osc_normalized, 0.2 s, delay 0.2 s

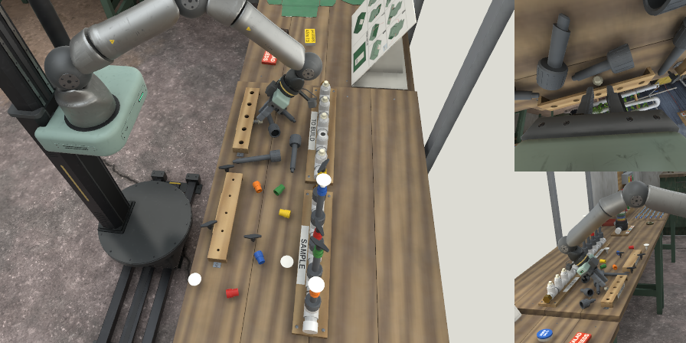R 536 115 45, -61 -13 -78, -3 -98 19, 24. Camera 700 -746 959, -13 57 -81, 99 15 -5

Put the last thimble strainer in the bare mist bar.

[-0.002, -0.003, -0.025, 0.000, 0.000, 0.000, 0.56]
